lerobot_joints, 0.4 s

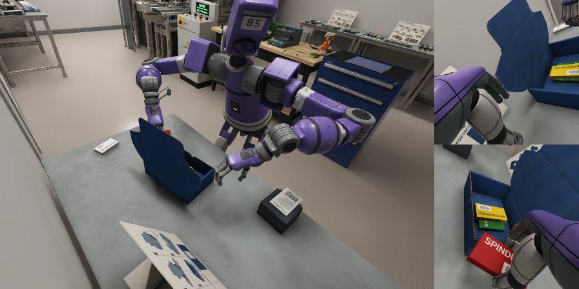R joints 49 71 -28 134 74 -62 -2, 388 -186 118, 0 0 -100, 60 80 0, 45, tips 14 12 124, 21 71 125, 4 72 125, -12 71 122. L joints 101 83 -75 123 94 -43 -8, 459 231 191, 13 -12 -98, -69 70 -17, 63, tips 15 -8 125, 21 -86 126, 4 -85 125, -12 -86 122. Torso joints 413. Base. Camera 921 434 739, -67 -39 -63, -57 82 10
{"right_j1.pos": 49.4, "right_j2.pos": 71.0, "right_j3.pos": -28.2, "right_j4.pos": 134.4, "right_j5.pos": 74.5, "right_j6.pos": -61.7, "right_j7.pos": -1.7, "right_grip.pos": 46, "right_thumb_x.pos": 14.4, "right_thumb_y.pos": 11.9, "right_thumb_z.pos": 124.5, "right_index_x.pos": 20.7, "right_index_y.pos": 71.4, "right_index_z.pos": 125.5, "right_middle_x.pos": 3.9, "right_middle_y.pos": 71.5, "right_middle_z.pos": 125.4, "right_ring_x.pos": -12.4, "right_ring_y.pos": 71.5, "right_ring_z.pos": 121.8, "left_j1.pos": 101.4, "left_j2.pos": 83.5, "left_j3.pos": -74.8, "left_j4.pos": 123.4, "left_j5.pos": 93.7, "left_j6.pos": -43.4, "left_j7.pos": -8.0, "left_grip.pos": 65, "left_thumb_x.pos": 14.9, "left_thumb_y.pos": -7.8, "left_thumb_z.pos": 124.6, "left_index_x.pos": 20.8, "left_index_y.pos": -85.7, "left_index_z.pos": 125.7, "left_middle_x.pos": 3.9, "left_middle_y.pos": -85.4, "left_middle_z.pos": 125.5, "left_ring_x.pos": -12.5, "left_ring_y.pos": -86.4, "left_ring_z.pos": 121.6, "t1.pos": 412.9, "forward.pos": 0.0, "left.pos": 0.0, "turn_left.pos": 0.0}

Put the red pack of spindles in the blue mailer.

{"right_j1.pos": 62.0, "right_j2.pos": 56.5, "right_j3.pos": -35.1, "right_j4.pos": 127.5, "right_j5.pos": 80.1, "right_j6.pos": -73.7, "right_j7.pos": -16.4, "right_grip.pos": 31, "right_thumb_x.pos": 15.0, "right_thumb_y.pos": 35.9, "right_thumb_z.pos": 120.4, "right_index_x.pos": 20.2, "right_index_y.pos": 58.1, "right_index_z.pos": 122.5, "right_middle_x.pos": 4.2, "right_middle_y.pos": 64.0, "right_middle_z.pos": 123.4, "right_ring_x.pos": -12.1, "right_ring_y.pos": 68.7, "right_ring_z.pos": 121.1, "left_j1.pos": 101.3, "left_j2.pos": 83.5, "left_j3.pos": -74.8, "left_j4.pos": 123.3, "left_j5.pos": 93.7, "left_j6.pos": -43.4, "left_j7.pos": -8.0, "left_grip.pos": 65, "left_thumb_x.pos": 15.0, "left_thumb_y.pos": -8.0, "left_thumb_z.pos": 124.6, "left_index_x.pos": 20.8, "left_index_y.pos": -85.9, "left_index_z.pos": 125.6, "left_middle_x.pos": 3.9, "left_middle_y.pos": -85.2, "left_middle_z.pos": 125.5, "left_ring_x.pos": -12.6, "left_ring_y.pos": -86.8, "left_ring_z.pos": 121.7, "t1.pos": 413.0, "forward.pos": 0.0, "left.pos": 0.0, "turn_left.pos": 0.0}
